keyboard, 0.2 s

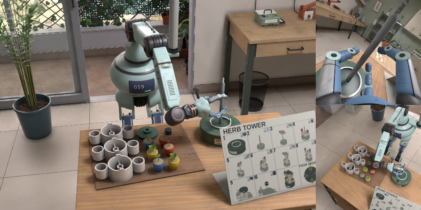R 273 942 1568, 88 0 48, 48 -3 -88, 50, tips 0 -33 147, 29 17 146, -28 16 147. Base. Camera 1142, -1 52 85, 100 2 0

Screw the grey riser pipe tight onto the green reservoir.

> r4 k1 j2
